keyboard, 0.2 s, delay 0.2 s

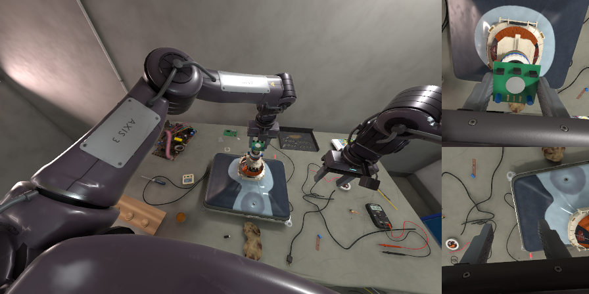R 354 444 227, 0 100 0, -97 0 25, 58. L 160 486 415, 1 100 1, 99 -1 -13, 55. Base. Head 15 50. Camera 914, 0 77 64, 100 0 0

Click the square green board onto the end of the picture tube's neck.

L> x35
